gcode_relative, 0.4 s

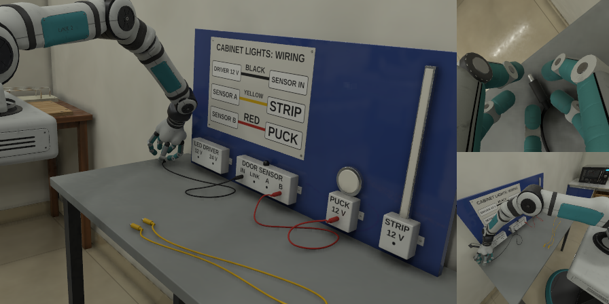R 699 391 833, 4 55 -84, -6 -83 -55, 39, tips 0 -28 147, 26 -9 147, 16 22 147, -16 22 147, -26 -8 147. Base. Camera -113 -912 1301, 62 73 -29, 77 -64 5

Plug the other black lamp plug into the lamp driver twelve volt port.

G91 G1 X-1.3 Y0.0 Z-9.5 A0.0 B0.0 C0.0 S39.5
